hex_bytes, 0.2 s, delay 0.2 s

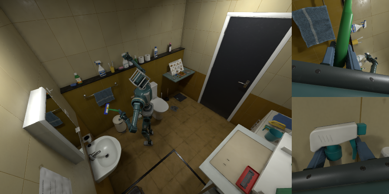R -447 708 1993, -65 -3 76, 76 -15 64, 63. L -487 1199 1097, -65 -30 70, 49 -87 9, 23. Base. Camera 1374, -4 66 75, 100 7 0

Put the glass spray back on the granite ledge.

7FA7F98028008008003387FC7FD801800800800FE1800800800
